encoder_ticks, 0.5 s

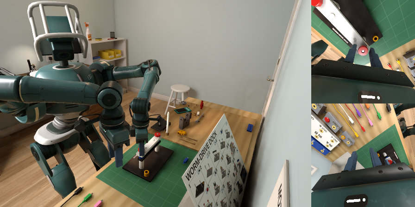R joints 127 30 -123 79 -58 85 152, 526 -201 239, 1 0 -100, -92 40 -1, 38. L joints 106 10 -109 83 -72 77 108, 475 1 114, 0 1 -100, 64 -77 0, 38. Torso joints 333. Base. Camera 859 -525 637, -47 77 -42, 85 53 3
3488,2395,644,2949,1393,3012,3775,38,3255,2163,806,2996,1226,2920,3277,38,333,0,0,2048

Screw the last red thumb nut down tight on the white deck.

3488,2395,645,2949,1393,3012,3775,38,3255,2163,806,2996,1226,2921,3282,22,333,0,0,2048
